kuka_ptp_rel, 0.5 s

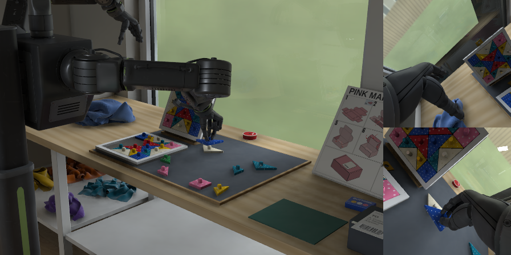R joints 89 52 -110 110 46 -50 66, 540 -182 76, 1 -1 -100, 98 21 1, 6, tips 13 30 104, 20 48 105, 5 49 105, -9 35 48, -18 34 44. L joints 140 50 -120 108 92 -68 55, 529 209 364, 0 0 -100, -100 0 0, 81, tips 13 10 103, 18 -89 104, 3 -90 105, -11 -90 102, -24 -88 86. Torso joints 665. Base. Camera -681 -1322 624, 68 68 -29, 71 -71 0

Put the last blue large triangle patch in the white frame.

R: PTP_REL {A1 -0.73, A2 -12.26, A3 -0.57, A4 5.00, A5 0.83, A6 3.89, A7 -8.92}
R: GRIP(0.0)
R: SET_thumb({thumb_x -1.3, thumb_y -0.9, thumb_z 1.2})
R: SET_ring({ring_x -0.4, ring_y 0.9, ring_z -0.7})
L: PTP_REL {A1 -0.29, A2 0.16, A3 -0.28, A4 0.46, A5 -0.54, A6 0.41, A7 0.43}
SET_torso({t1 4.3})
